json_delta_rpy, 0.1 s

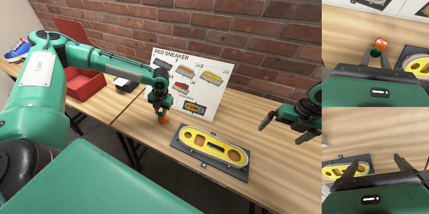R 563 -228 142, 0 0 -100, -1 -100 0, 110. L 503 245 57, 0 0 -100, 1 -100 0, 30. Base. Camera 125 38 570, 60 32 -73, 48 -88 0

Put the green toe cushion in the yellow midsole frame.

{"left": {"position": {"x": -6.0, "y": -24.6, "z": 4.4}, "grip": 0.26}}
